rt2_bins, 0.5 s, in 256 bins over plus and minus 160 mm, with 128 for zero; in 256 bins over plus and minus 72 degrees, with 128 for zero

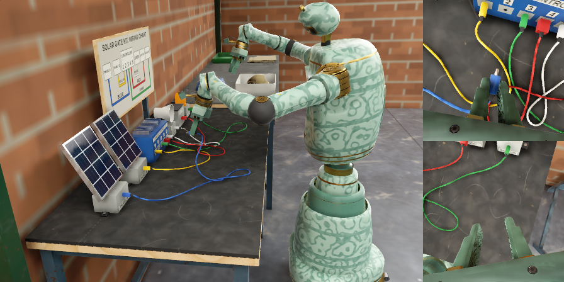R 515 -354 1081, 35 18 -92, 47 -88 0, 34. L 608 232 955, 35 0 -94, 1 -100 1, 13. Base. Camera 282 1626 1465, 17 -92 -36, -99 -16 -4

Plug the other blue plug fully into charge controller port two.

0 128 128 128 128 128 128 176 128 128 128 128 128 128 255 158 125 128
